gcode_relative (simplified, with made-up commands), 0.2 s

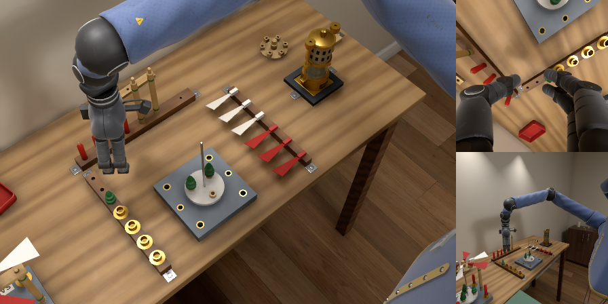R 788 165 985, -2 4 -100, -68 73 4, 40, tips 0 -32 177, 15 30 178, -15 31 178. Base. Camera 192 506 1972, 35 -42 -84, -76 -64 0

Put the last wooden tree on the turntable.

G91 G1 X-5.9 Y23.8 Z-5.6 A-0.3 B0.2 C-14.5 S40.7
